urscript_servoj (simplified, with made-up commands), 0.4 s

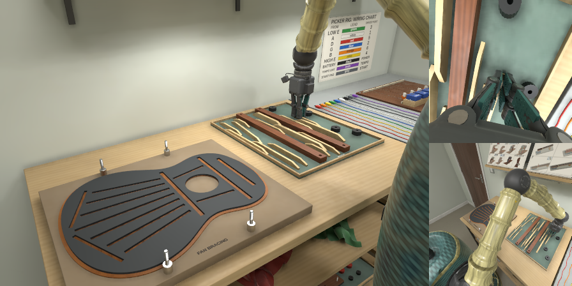R joints 134 -1 -32 100 34 -45 -38, 718 -491 30, 0 0 -100, -19 -98 0, 6. Torso joints 492. Base. Camera 63 554 501, 66 -60 -45, -68 -73 -2
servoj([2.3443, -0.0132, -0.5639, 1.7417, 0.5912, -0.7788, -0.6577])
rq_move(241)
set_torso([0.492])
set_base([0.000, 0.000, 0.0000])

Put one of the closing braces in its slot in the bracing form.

servoj([2.3918, -0.0368, -0.5787, 1.7401, 0.5662, -0.8316, -0.6341])
rq_move(255)
